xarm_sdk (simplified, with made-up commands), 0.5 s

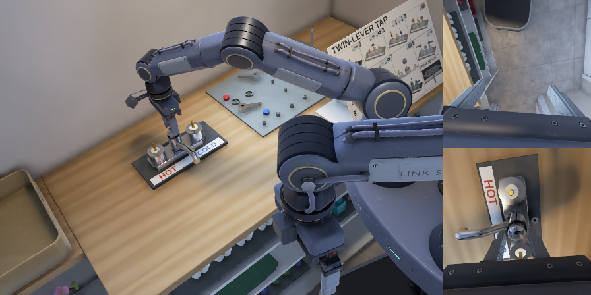R 513 -556 118, 0 0 -100, 23 -97 0, 39. L 427 127 382, 0 0 -100, 0 100 0, 110. Base. Camera 591 428 974, -15 -69 -71, -93 35 -14
right.set_servo_cartesian([512.7, -555.6, 118.2, -179.9, 0.0, 13.1])
right.set_gripper_position(300)
left.set_servo_cartesian([427.1, 126.8, 382.0, 179.9, -0.1, -180.0])
left.set_gripper_position(850)
base.move(0.0, 0.0, 0.0)

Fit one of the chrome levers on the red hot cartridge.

right.set_servo_cartesian([435.1, -601.4, 143.3, -180.2, 0.0, 2.0])
right.set_gripper_position(338)
left.set_servo_cartesian([427.1, 127.0, 381.9, 180.0, 0.0, -180.0])
base.move(-0.1, 0.0, 0.0)
